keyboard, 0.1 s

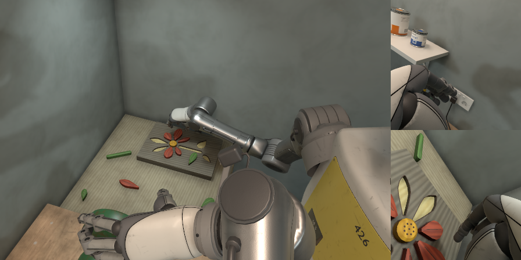R 5 957 1012, 4 94 35, -98 -4 21, 32, tips 13 17 134, 16 84 136, 6 47 79, -11 44 71. L -69 410 251, -43 60 68, 84 0 54, 104, tips 9 10 133, 25 -112 135, 6 -113 135, -11 -113 131. Camera 1039, 6 69 72, 100 -9 0

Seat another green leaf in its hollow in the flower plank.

R> d6 r2 s15 q6
